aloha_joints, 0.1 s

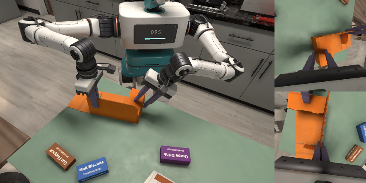R joints 112 62 -100 114 -77 94 -18, 402 -282 80, 0 0 -100, 94 -34 0, 2. L joints 76 13 -65 94 93 -88 59, 396 -88 70, -16 -45 -88, -30 -83 48, 39. Torso joints 231. Base. Camera 856 -164 608, -70 9 -71, 10 99 2
[1.328, 0.230, -1.139, 1.642, 1.620, -1.531, 1.021, 0.30, 1.954, 1.080, -1.753, 1.996, -1.342, 1.643, -0.321, 0.02, 0.231, 0.000, 0.000, 0.000]

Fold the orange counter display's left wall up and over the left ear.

[1.386, 0.136, -1.225, 1.595, 1.561, -1.590, 1.079, 0.30, 1.954, 1.081, -1.753, 1.997, -1.345, 1.641, -0.314, 0.00, 0.231, 0.000, 0.000, 0.000]
